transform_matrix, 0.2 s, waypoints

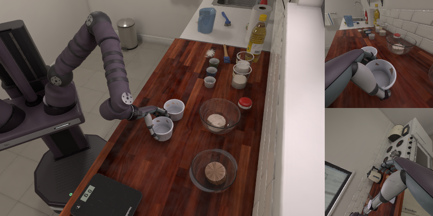R 436 -24 392, 39 92 -5, 90 -40 -18, 114, tips 15 -24 137, 21 109 141, 4 109 141, -13 110 136, -28 111 118. L 504 537 69, 46 36 -81, 60 -80 -1, 86, tips 15 5 140, 21 -96 141, 4 -97 141, -12 -94 136, -28 -95 120. Camera 1065 332 837, -64 24 -73, 40 91 -5
right matrix: 0.186 0.900 0.395 0.436 -0.025 -0.398 0.917 -0.024 0.982 -0.180 -0.052 0.392; gripper: 0.114; thumb: 0.015 -0.024 0.137; index: 0.021 0.109 0.141; middle: 0.004 0.109 0.141; ring: -0.013 0.110 0.136; little: -0.028 0.111 0.118
left matrix: 0.649 0.603 0.464 0.504 0.483 -0.798 0.362 0.537 0.588 -0.011 -0.809 0.069; gripper: 0.086; thumb: 0.015 0.005 0.140; index: 0.021 -0.096 0.141; middle: 0.004 -0.097 0.141; ring: -0.012 -0.094 0.136; little: -0.028 -0.095 0.120

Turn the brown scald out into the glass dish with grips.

right matrix: 0.185 0.900 0.395 0.437 -0.026 -0.397 0.917 -0.023 0.982 -0.180 -0.050 0.392
left matrix: 0.635 0.620 0.461 0.503 0.501 -0.785 0.365 0.537 0.588 -0.001 -0.809 0.042; gripper: 0.071; thumb: 0.015 -0.016 0.142; index: 0.020 -0.078 0.140; middle: 0.004 -0.087 0.140; ring: -0.012 -0.089 0.136
